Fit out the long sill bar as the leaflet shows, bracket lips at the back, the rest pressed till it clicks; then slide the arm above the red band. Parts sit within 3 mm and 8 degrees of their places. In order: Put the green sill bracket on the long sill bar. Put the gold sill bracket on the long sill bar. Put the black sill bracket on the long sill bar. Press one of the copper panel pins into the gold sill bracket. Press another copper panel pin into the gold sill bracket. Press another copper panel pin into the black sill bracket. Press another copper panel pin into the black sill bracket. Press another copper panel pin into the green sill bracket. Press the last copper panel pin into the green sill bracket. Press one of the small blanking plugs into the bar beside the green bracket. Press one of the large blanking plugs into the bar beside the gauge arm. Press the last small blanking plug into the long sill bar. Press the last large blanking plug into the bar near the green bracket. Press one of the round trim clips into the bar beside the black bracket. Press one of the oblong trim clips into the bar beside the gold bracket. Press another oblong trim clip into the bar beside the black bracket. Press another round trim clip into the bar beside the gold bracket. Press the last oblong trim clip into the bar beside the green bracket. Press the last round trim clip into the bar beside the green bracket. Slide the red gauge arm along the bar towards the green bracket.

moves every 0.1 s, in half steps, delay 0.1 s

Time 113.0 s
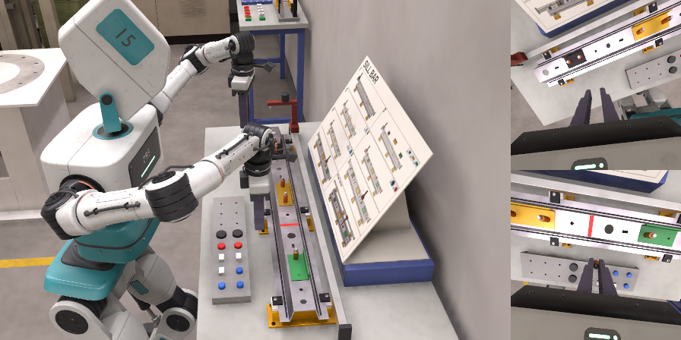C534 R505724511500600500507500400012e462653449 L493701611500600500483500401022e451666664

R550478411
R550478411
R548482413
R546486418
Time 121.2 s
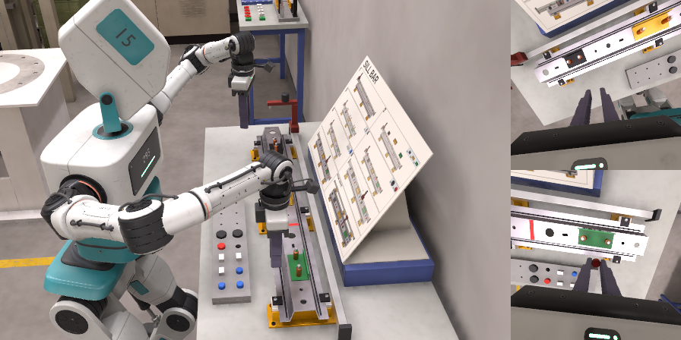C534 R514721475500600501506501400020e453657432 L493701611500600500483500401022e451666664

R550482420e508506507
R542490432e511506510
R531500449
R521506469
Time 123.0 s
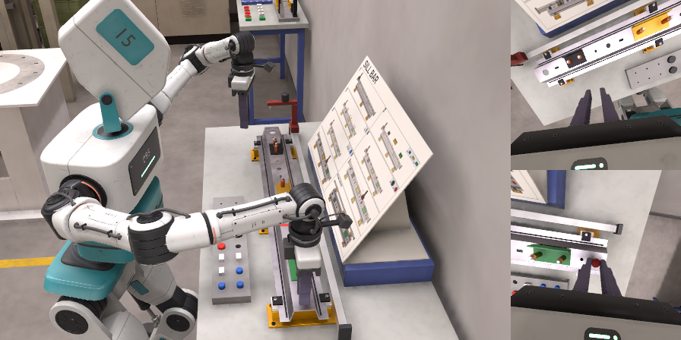C534 R528728453500600500507500400020e456663432 L493701611500600500483500401022e451666664

R502522501
R502526501
hold
R500508500e501496503 L504502499500500500500
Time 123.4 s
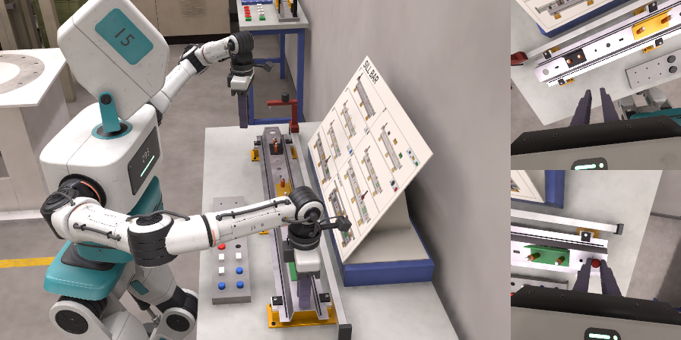C534 R528730453501600500506500400021e456665431 L492701611500600500483500401022e451666664

R499492502e501488504
R499488502
hold
hold
R501488503500500500510 L497498501500500500520
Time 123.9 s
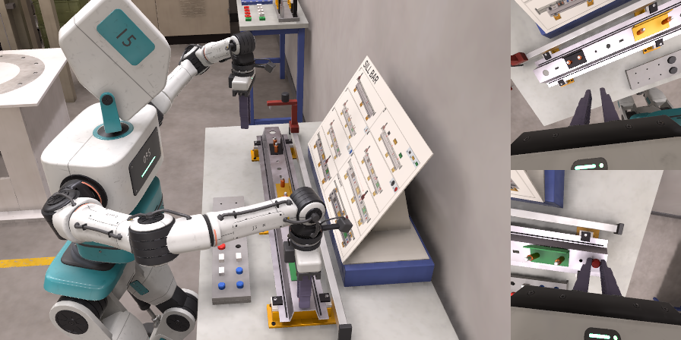C534 R528730453500600500507500400021e456664432 L493701611500600500483500401022e451667664

hold
hold
hold
hold
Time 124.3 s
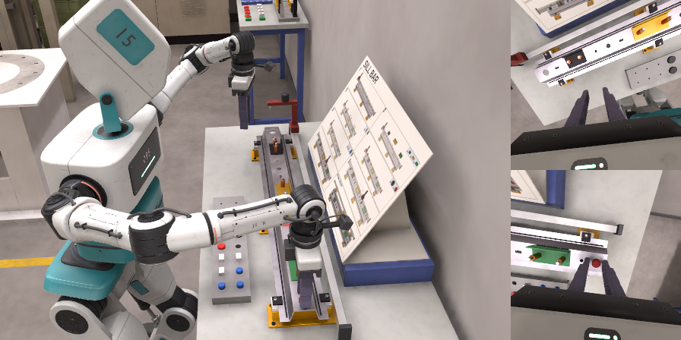C534 R528728453500600500507500400031e456663432 L493701611500600500483500401042e451666664

R499504497
R499496497 L498504493
R496484499 L497508482
R486472498500502500500 L494514466500498500500
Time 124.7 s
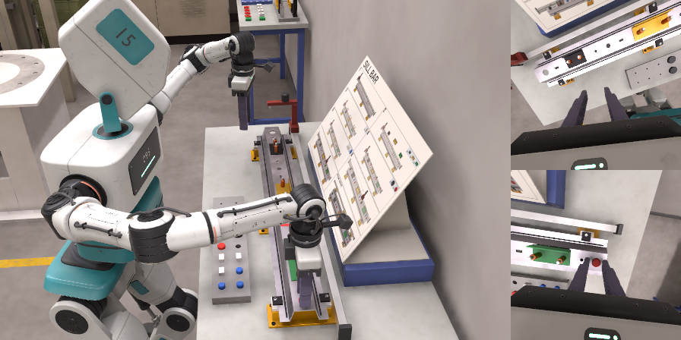C534 R528728453500600500507500400031e456663432 L493701610500600500483500401042e451666664

R466464493500504500500 L489522450500496500500
R445458488500506500500 L484530434500494500500
R426456482500508500500 L481536418500492500500
R414458480502510501500e431478448 L481538410498492499500e540472463
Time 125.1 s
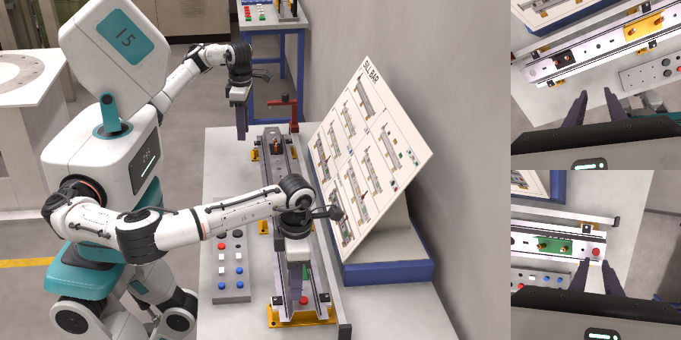C534 R521720452500600500504500400031e450659427 L491706600500600501486500401042e456664661

R408460480501510503500 L480540407498494499500
R405460481501510503500 L478540406498492499500
R406462479501510503500 L481542405498492499500
R406466479501510503500 L481542405498492499500e552476431
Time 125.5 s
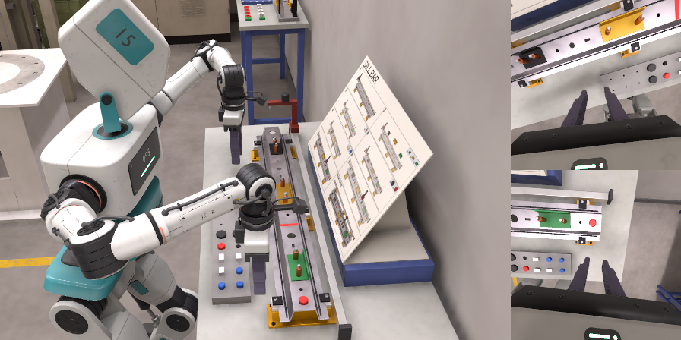C534 R501711447501600500496500400031e434656415 L486715579500600501492501400042e467658651

R406466479499510502500 L480542407498492499500e548474423
R406468479499508502500 L480542407498492499500
R405470481501508503500 L481542405498492499500
R413476482501508504500 L483544406498492499500
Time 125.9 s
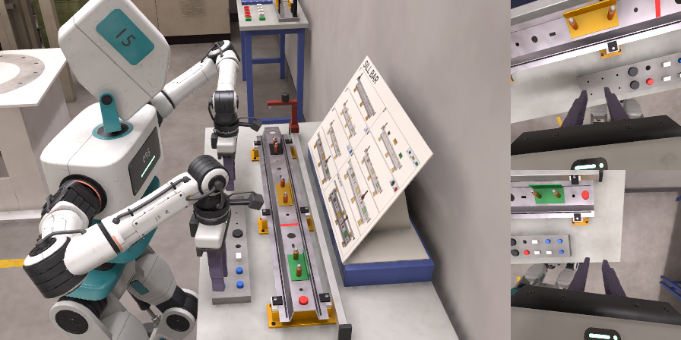C534 R480703442502600500489500401031e417658407 L482725559500600501498501400042e479653633

R427484484501508504500e449512488 L482546408498492499500
R447494489e461512491 L482546414496494499500
R468508494499502502500 L486544422496494499500
R486512498499502502500 L490542440498494499500e514510433
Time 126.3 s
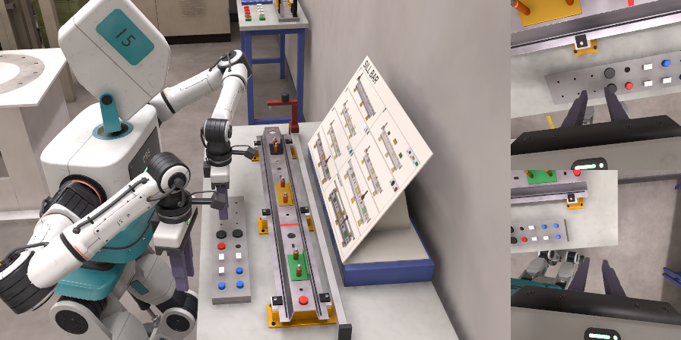C534 R464699439501600500484500401031e405663404 L477735539500600501504501400042e487654611

L495538465e509510461
L499530485e506512483
L501518496e503508497
L501510498
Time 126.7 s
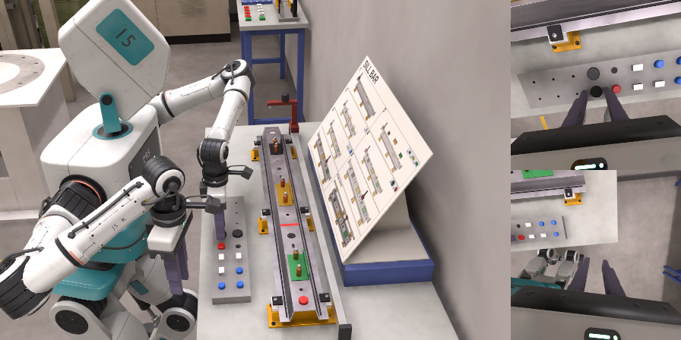C534 R463701439500600500483500401031e404664403 L476743530500600501506501400042e490656600

hold
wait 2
L502500501500500500460
L500500500500500500460
L499500502500500500460
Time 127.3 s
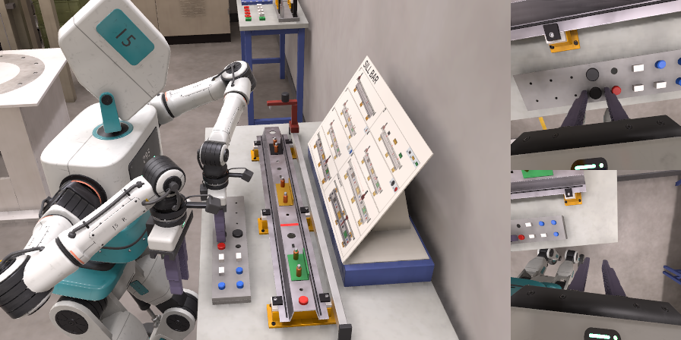C534 R463701439500600500483500401031e404664403 L476745529501600500506500400042e490657600

hold
hold
L500500500500500500490
L501498498500500500490
L501496498500500500490
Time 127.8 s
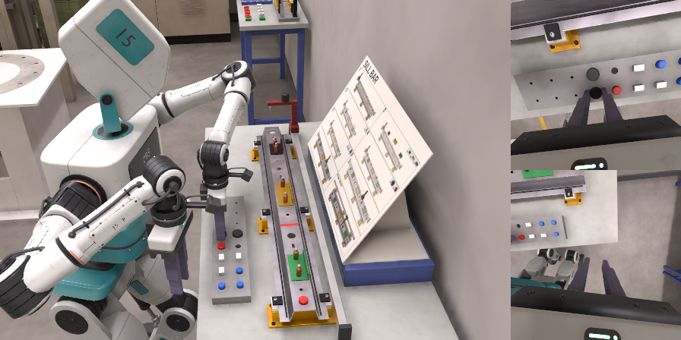C534 R463701439500600500483500401031e404664403 L476745530501600500506500400029e490657600

L500488500
L499480502
L503474509
L509466524
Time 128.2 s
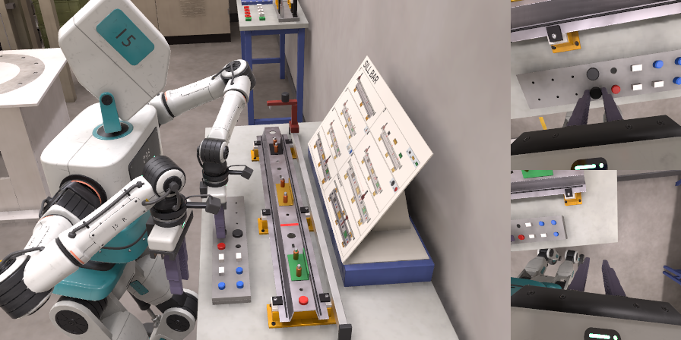C534 R463701439500600500483500401031e404664403 L476742530501600500506500400029e490656601

L515464549
L524470575
L529474590e476500599
L533476597e466502603
